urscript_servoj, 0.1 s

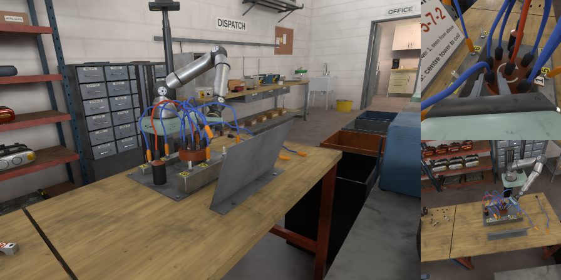R joints -49 58 -57 123 -44 9 124, 516 -143 128, 28 -74 -61, -92 -38 3, 27. Torso joints 591. Base. Camera 1258 -888 444, -66 69 -29, 73 68 -5
servoj([-0.8613, 1.0180, -0.9863, 2.1550, -0.7665, 0.1641, 2.1655])
rq_move(192)
set_torso([0.591])
set_base([0.000, 0.000, 0.0000])

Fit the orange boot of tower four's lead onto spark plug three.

servoj([-0.9044, 0.9205, -0.9629, 2.1804, -0.7973, 0.2549, 2.1843])
set_base([0.000, 0.000, 0.0002])
